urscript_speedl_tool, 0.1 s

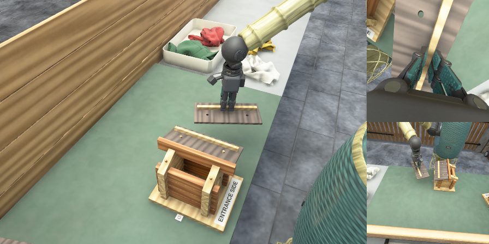R 162 701 803, -1 100 -4, 3 4 100, 14. Base. Camera 880, -1 70 71, 100 1 0

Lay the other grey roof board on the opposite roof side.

speedl(in_tool([0.048, -0.087, -0.179, 0.15, -0.08, -1.15]), a=5)
rq_move(255)
set_base([0.000, 0.000, 0.00])
